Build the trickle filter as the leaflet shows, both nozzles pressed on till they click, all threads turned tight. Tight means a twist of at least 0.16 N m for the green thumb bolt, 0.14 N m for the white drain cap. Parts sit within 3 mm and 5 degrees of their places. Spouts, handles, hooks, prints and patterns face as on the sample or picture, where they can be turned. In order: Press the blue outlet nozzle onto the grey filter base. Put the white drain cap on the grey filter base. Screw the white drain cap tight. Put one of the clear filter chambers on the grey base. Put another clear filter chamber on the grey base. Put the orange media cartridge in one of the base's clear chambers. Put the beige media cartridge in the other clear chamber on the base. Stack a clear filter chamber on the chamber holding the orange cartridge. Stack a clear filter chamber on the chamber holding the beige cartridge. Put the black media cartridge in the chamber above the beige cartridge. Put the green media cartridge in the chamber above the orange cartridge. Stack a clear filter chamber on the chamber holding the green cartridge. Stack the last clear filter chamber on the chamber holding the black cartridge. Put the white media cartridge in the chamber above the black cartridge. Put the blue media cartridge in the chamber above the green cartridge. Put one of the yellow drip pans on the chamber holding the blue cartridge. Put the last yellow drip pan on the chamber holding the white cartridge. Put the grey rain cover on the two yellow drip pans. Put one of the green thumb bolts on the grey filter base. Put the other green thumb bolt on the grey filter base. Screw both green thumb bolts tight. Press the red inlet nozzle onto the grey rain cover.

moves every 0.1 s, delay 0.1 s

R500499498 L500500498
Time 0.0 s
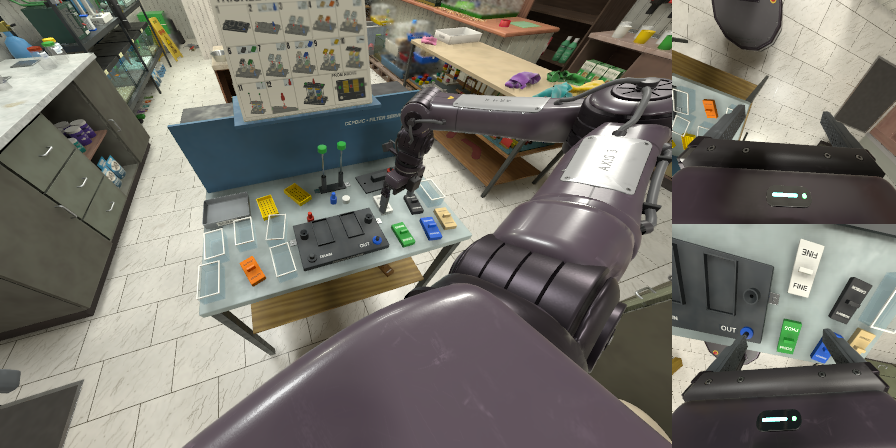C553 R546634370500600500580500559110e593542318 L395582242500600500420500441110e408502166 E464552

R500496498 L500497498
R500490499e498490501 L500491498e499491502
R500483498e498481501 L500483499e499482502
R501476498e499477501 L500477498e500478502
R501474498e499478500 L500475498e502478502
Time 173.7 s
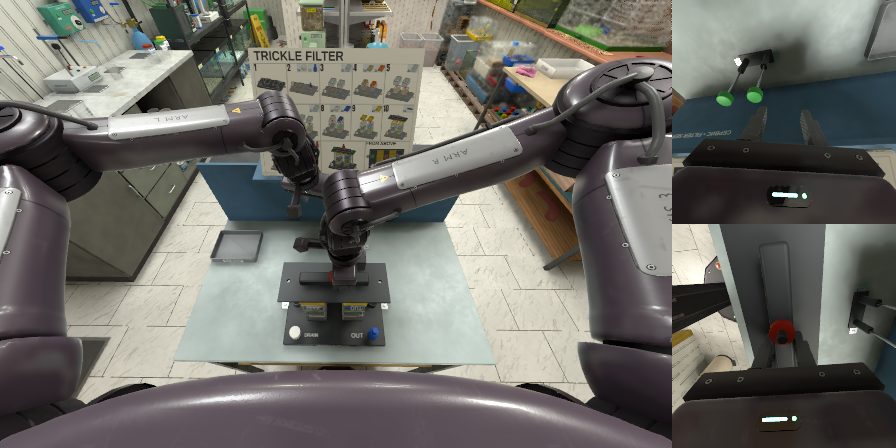C554 R503637305500600500501500600033e569534303 L484619356510593536404500527048e412542299 E500552

hold
hold
R500498498
R500489498
R501479499
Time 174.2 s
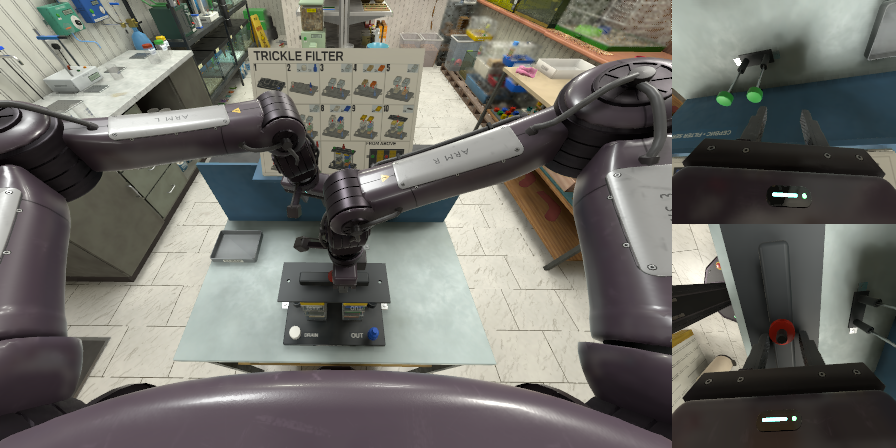C554 R503636304500600500501500600042e569533302 L484619356510593536404500527048e412542299 E500552

R501475500501503500500
R503476501502507500506e507486494
R509483506503512501500e513490493
R516492511504515502500 L501500499
R520497515504517502500 L506501499
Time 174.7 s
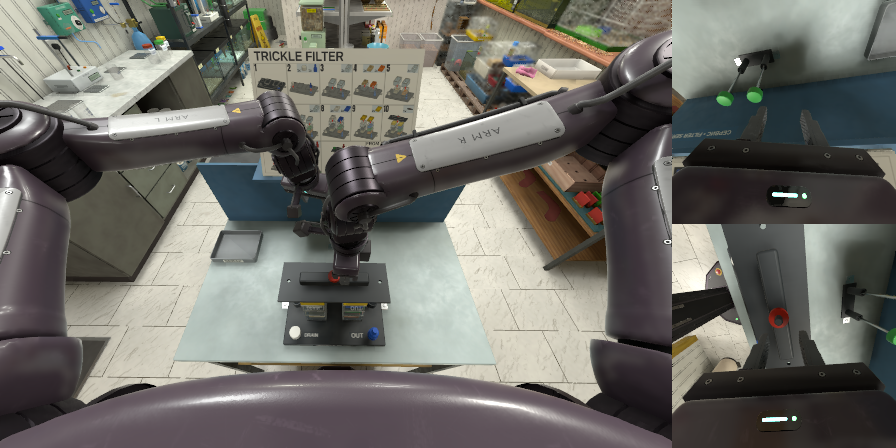C554 R506625307499600504514497599047e576528299 L484619356510593536404500527048e412542299 E500552

R522499516505517502500 L511503498
R523501516505517503500 L513505498
R523500516504517503500 L514505497
R522500516504517503500 L517505496
R521500516505517503500 L518506497
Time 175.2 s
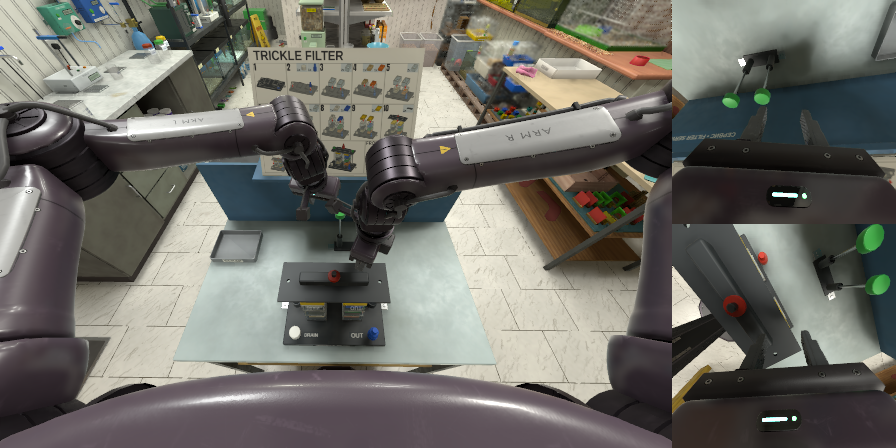C554 R517625317496599512546491588048e588530294 L490621355510593536404500527048e418544301 E500552

R522500515505517504500e520503489 L517507498e517502506
R522499516504516504500 L515508499e516502505
R521499516504516505500 L512508499
R521500516504517505500 L508508499
R521499516504517505500 L505506500
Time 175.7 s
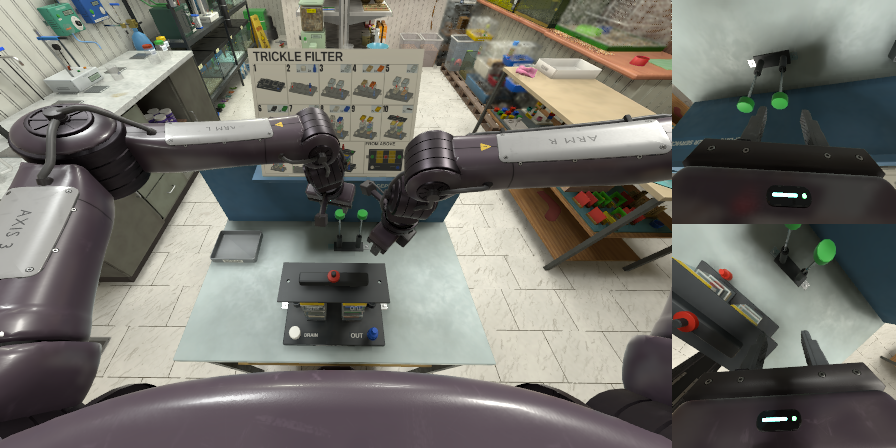C554 R529626326494597522572489568048e600534288 L499626355510593536404500527048e425546304 E500552

R520499516504516505500 L503505500
R520499516504516506500 L501504500
R520499516504516506500 L500503500
R519500514504515506500 L499502500
R516501513503514505500
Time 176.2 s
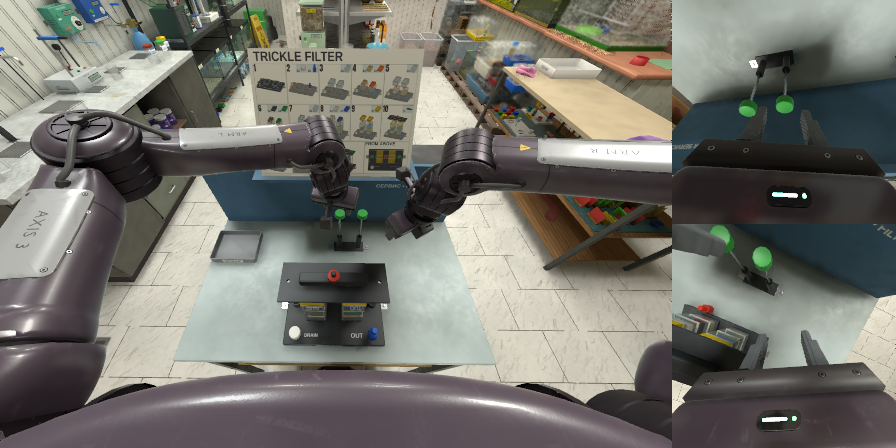C554 R541625336491595531591495542048e610538280 L500629356510593536404500527048e426547304 E500552

R510504510502512504500
R503506507502509504500
R500506504502505503500
R499505502501502501500
hold
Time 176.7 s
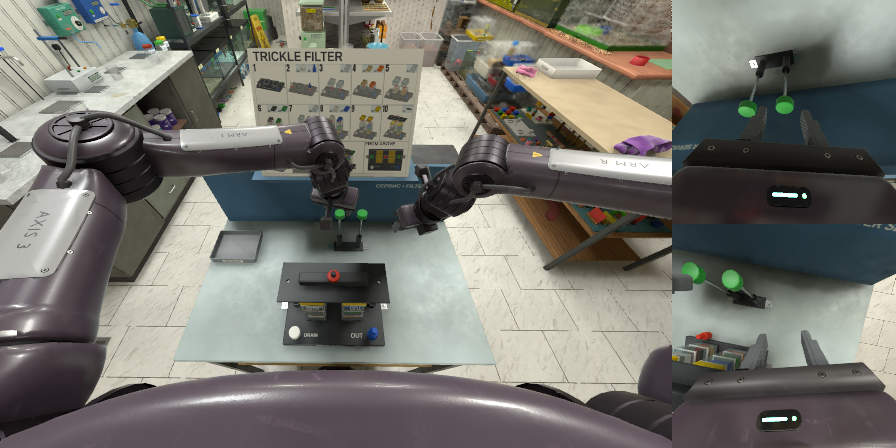C554 R545629341490593536597501525048e612542278 L500629356510593536404500527048e426547304 E500552

hold
hold
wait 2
R499500499
hold
L498499499
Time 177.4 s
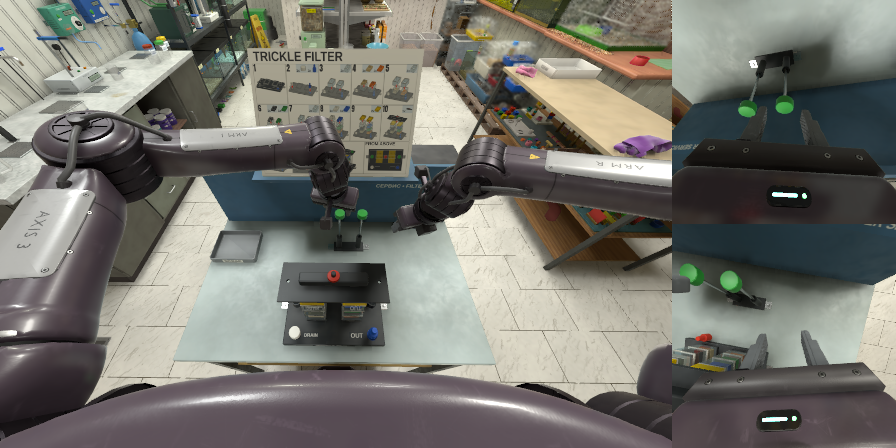C554 R545629341490593536597500525048e612542279 L500629356510593536404500527048e426547304 E500552

hold
hold
hold
R499499498 L499508502
L499517505
R499499499 L500519506501499500500
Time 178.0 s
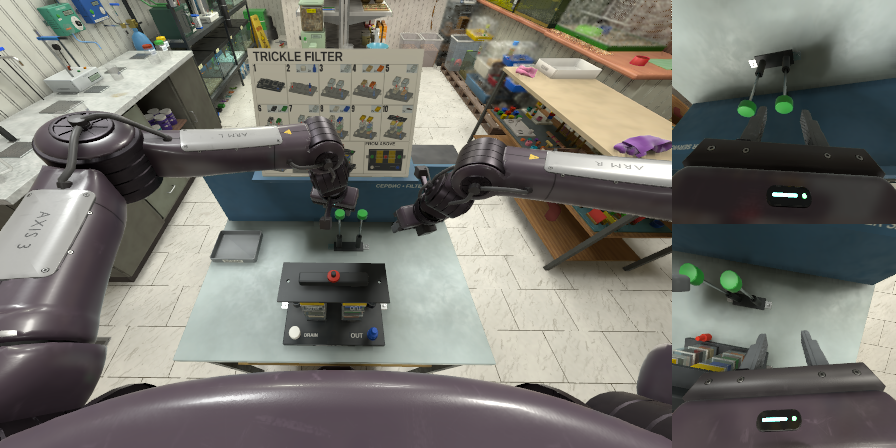C554 R545629341490593536597500525048e612542279 L500632357510593536404500527048e427549305 E500552

Re497495502 L501517506
L501513504
L500509502
hold
hold
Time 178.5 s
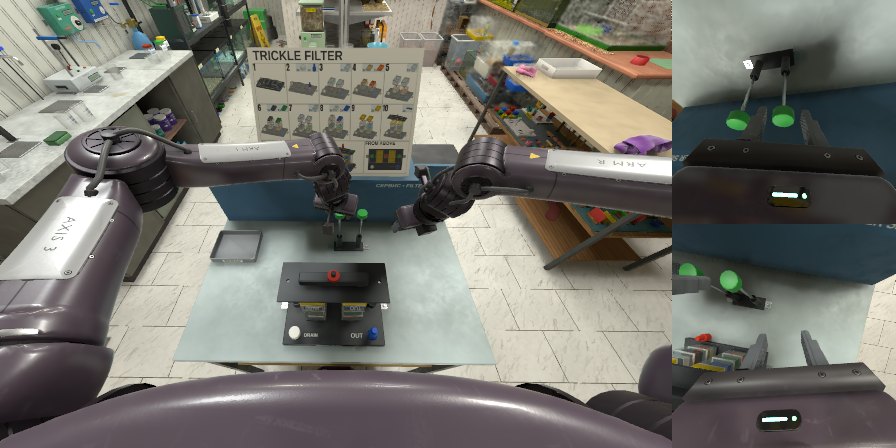C554 R545629341490593536597500525048e611540279 L501639360510593537403500526048e429553305 E500552

L499499498500500499460
L499499499500500499460
L499500499500500500460
L499499499500500500460
L499499498500500500469
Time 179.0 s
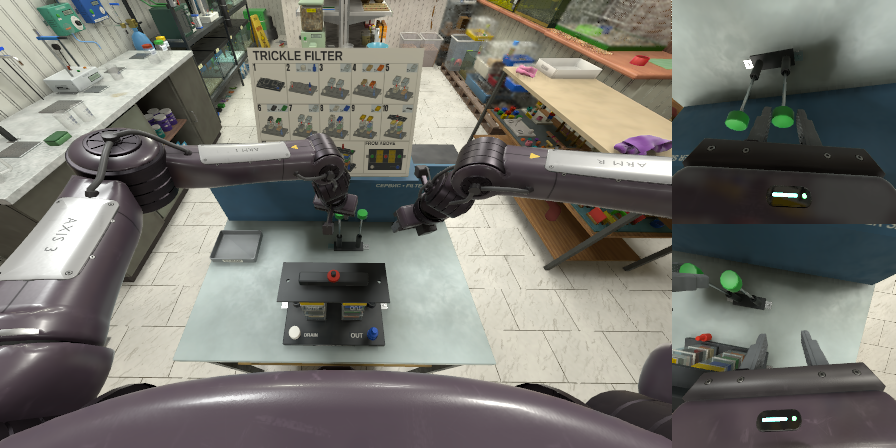C554 R545629341490593536597500525048e612540279 L501639360510592537403500526030e429553305 E500552

hold
L499498499
L499489499e502493500
L499477499e500486499
L498464498e498481498
L498456497500501500500
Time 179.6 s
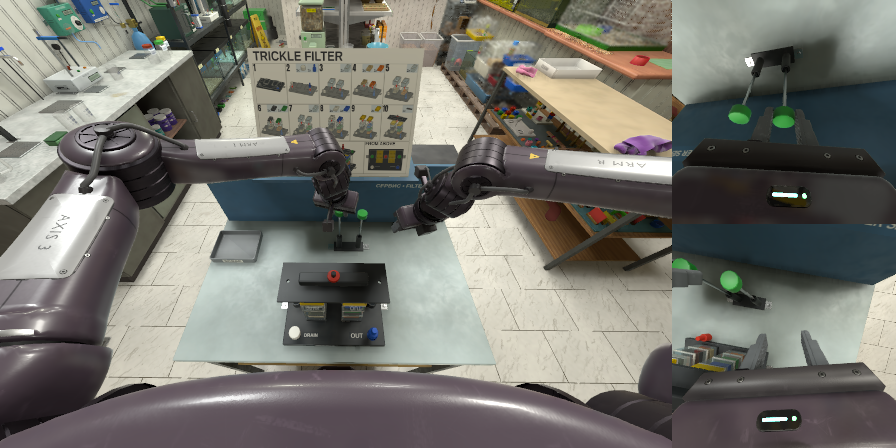C554 R545629341490593536597500525048e611540278 L501633360510592537403500526030e428547304 E500552

L496457493499504500500
R497499500 L492462487499507501500
R490498504 L485466477499510501500
R481496508 L479469468499513501500e468482486
R469494513 L476469464499515500500e468474481
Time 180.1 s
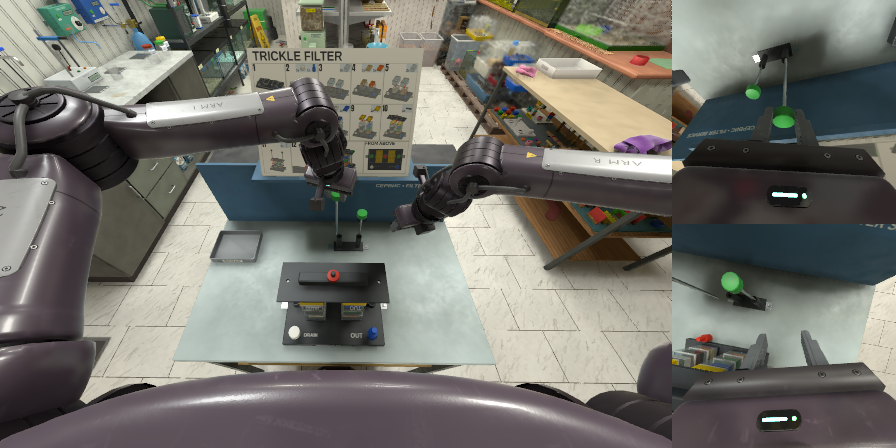C554 R542629342490593536597501525048e608540282 L496611352514593534408500538030e416537300 E500552

R462493518 L476469462498515500500e468470476
R461493520 L477469462498515500500e469474474
R464494518 L477470461499515500500e468484473
R472498515501501500500 L477472460500515500500e467492472
R481504511 L477474460500515500500e468492468
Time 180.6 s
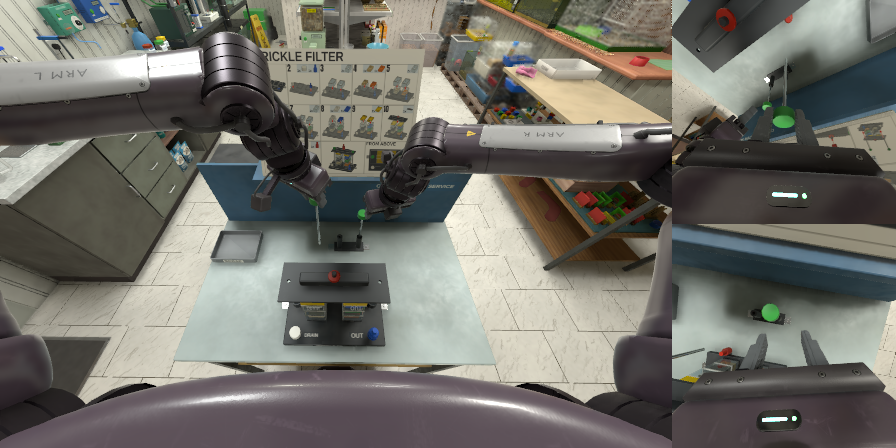C554 R523626352491593536597500525048e591537295 L484594332523593528422500563030e398526284 E500552

R490506507 L477475459500515500500e469492464
R498506503 L477477458500515500500e469499464
R501503500 L479481460500513499500e472506467
L481486465500512499500
L485495474500511499500
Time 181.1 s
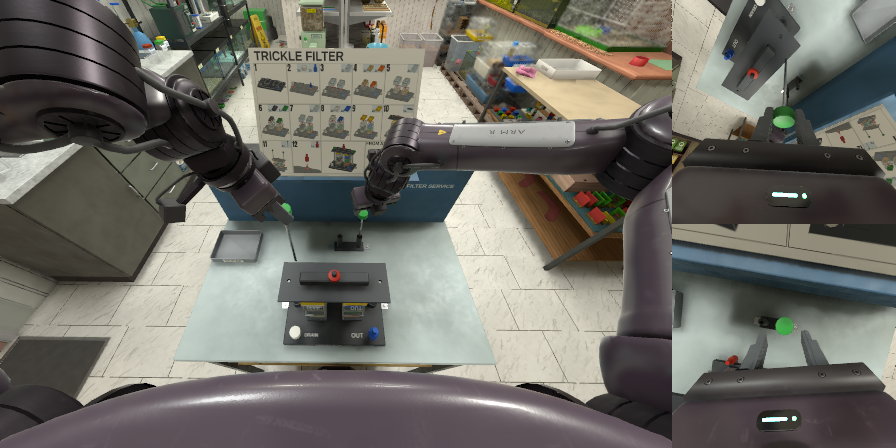C554 R520629356491593536597500525048e588539298 L472583311530593522441500581030e382526265 E500552

L491502483500508499500
L497506491500505500500
L500508496
hold
hold
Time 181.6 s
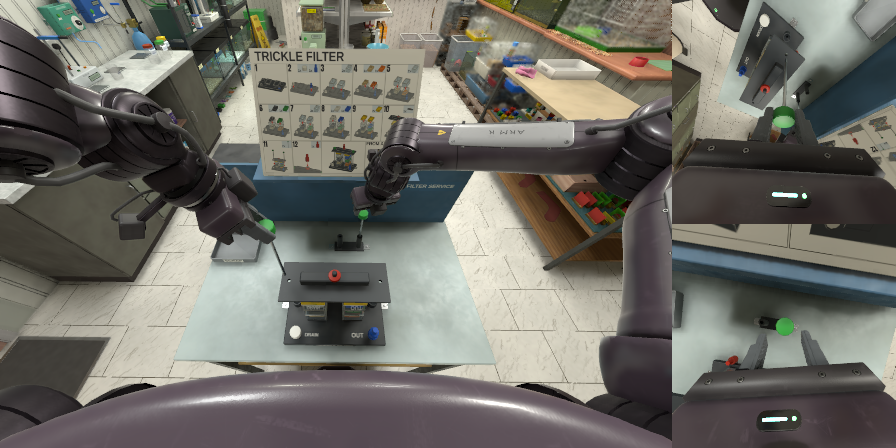C554 R520629356491593536597500525048e588539298 L468585305533593519450500587030e378530261 E500552

L501499498
hold
hold
hold
hold
hold
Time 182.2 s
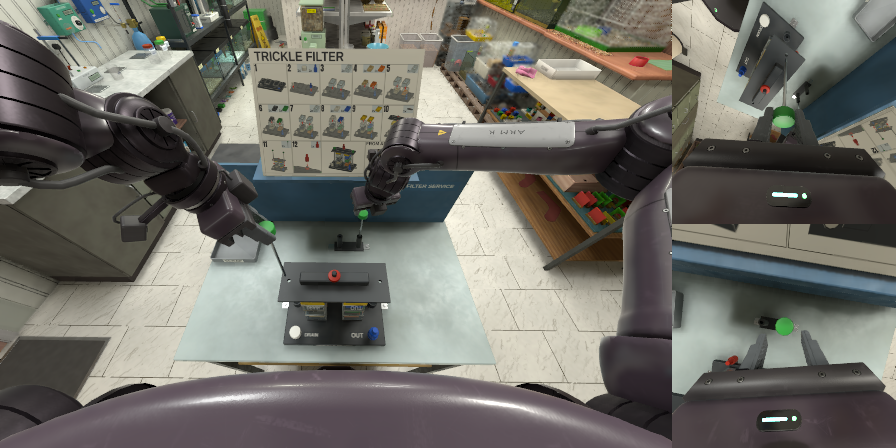C554 R520629356491593537597500525048e588539298 L468585305533593519450500587030e378530261 E500552

hold
L502500499
hold
L502499499
hold
L501499498
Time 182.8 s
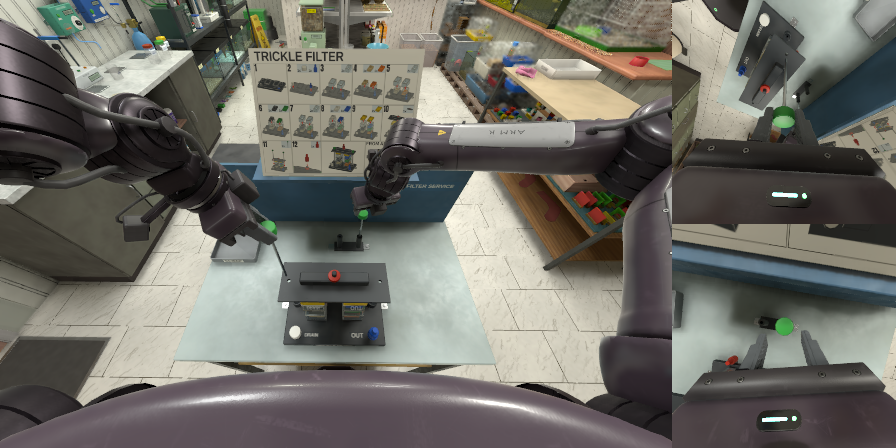C554 R520629356491593537597500525048e588539298 L469585305533593519450500587030e378530261 E500552

L500500498
L500505498
L501510498
L501512499
L501512499
L501511499
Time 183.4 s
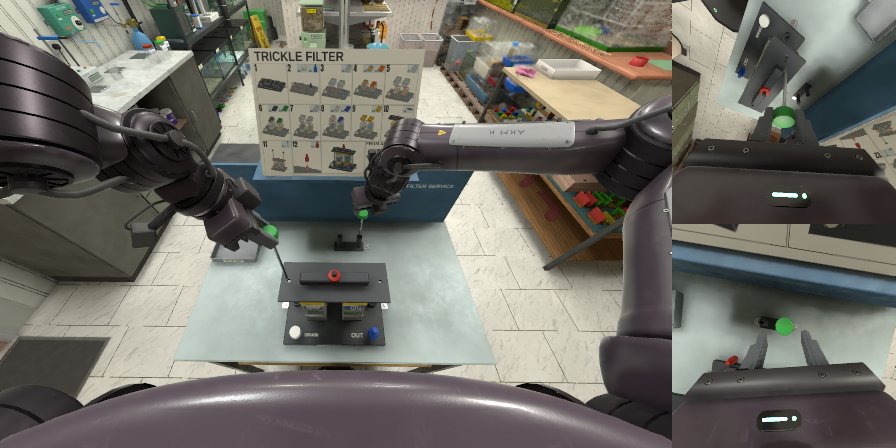C554 R520629356491593537597500525048e588539298 L468590305533593519450500587030e378532262 E500552

L501508499
L500507499
L500506498
hold
hold
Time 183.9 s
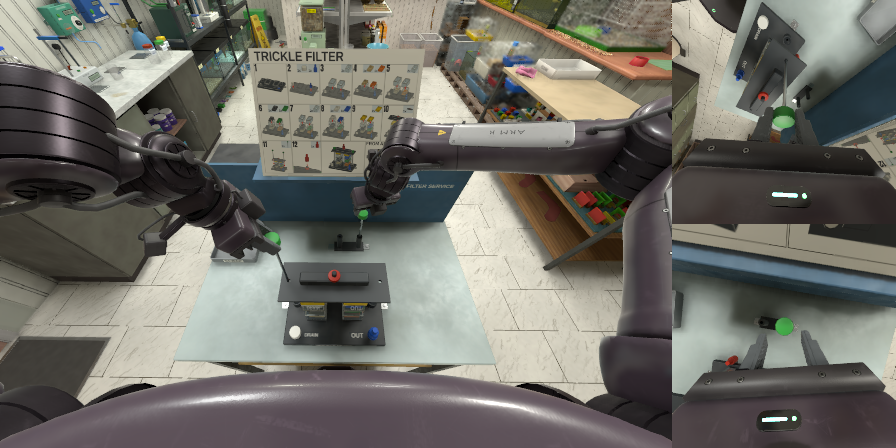C554 R520629356491593537597500525048e588539298 L468594305533593519450500587030e378534262 E500552

hold
L501509499
L501520499
L501529498e500508505
L501536498e500509506
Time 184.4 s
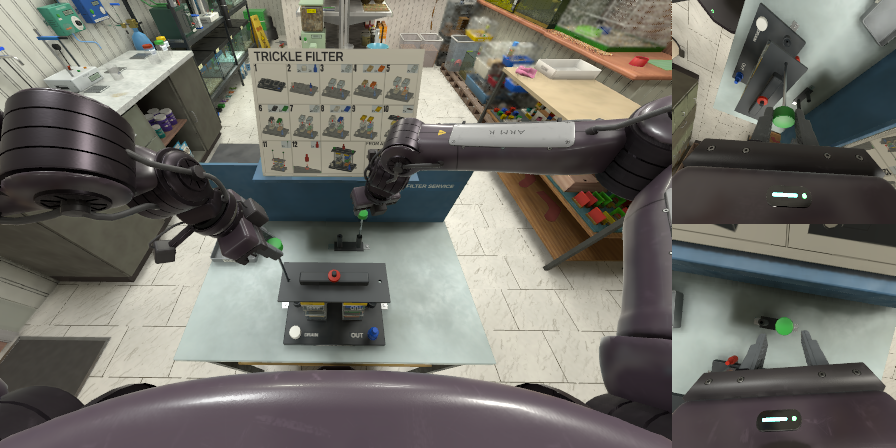C554 R520629356491593537597500525048e588539298 L468602305533593519450500587030e377536264 E500552

L501538499e501513508
L501539499e500513508
L501538498
R501501500 L501536498
R501508503500499500500 L501529499
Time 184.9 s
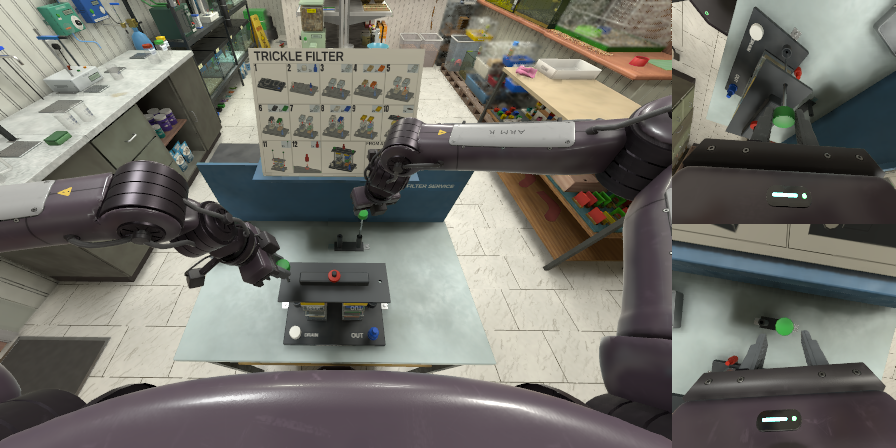C554 R520629356491593537597500525048e588539298 L469624305533593519450500587030e378543268 E500552

R500516505 L501522499
R499520506 L501517499
R499519507 L500514499
R499513505 L500510499
R500508502 L500506498
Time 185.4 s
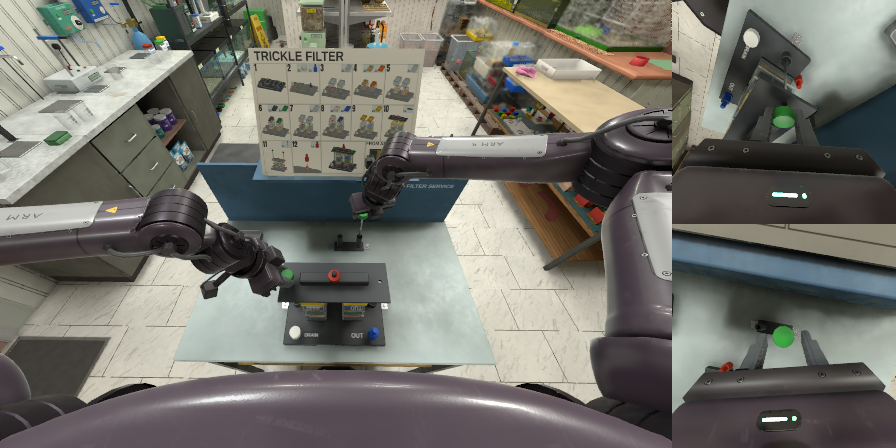C554 R519638360491593536597500526048e585544300 L469634305533593519450500587030e378548270 E500552

L501502498
hold
R501499499
hold
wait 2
R501499498500500500460 L501500498500500500512
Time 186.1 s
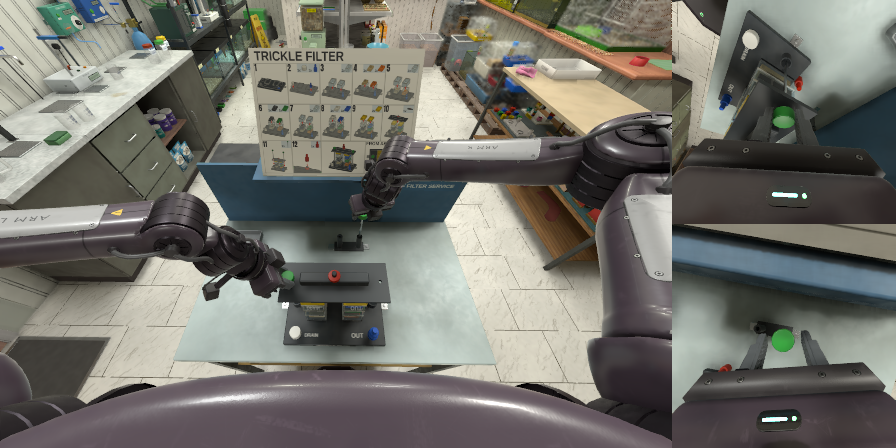C554 R519639360491593536597500525048e585545300 L469635305533593519450500587030e379548270 E500552

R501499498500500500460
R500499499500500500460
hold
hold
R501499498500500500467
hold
